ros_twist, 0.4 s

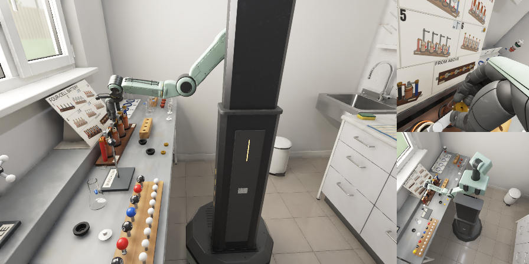R 193 695 165, 5 3 -100, 88 48 6, 19, tips 23 38 147, 32 73 150, 8 80 150, -14 51 67. Base. Camera -968 272 627, 90 -6 -44, -6 -100 1

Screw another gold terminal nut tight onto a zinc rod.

twist: {linear: {x: 0.000, y: 0.000, z: 0.000}, angular: {x: 0.00, y: 0.00, z: 0.00}}
gripper: {position: 0.023}
thumb: {thumb_x: 0.000, thumb_y: -0.011, thumb_z: 0.002}
index: {index_x: 0.000, index_y: 0.010, index_z: 0.000}
middle: {middle_x: 0.000, middle_y: 0.008, middle_z: 0.000}
ring: {ring_x: 0.000, ring_y: 0.000, ring_z: 0.000}
cmd_vel: {linear: {x: 0.000, y: 0.000}, angular: {z: 0.000}}
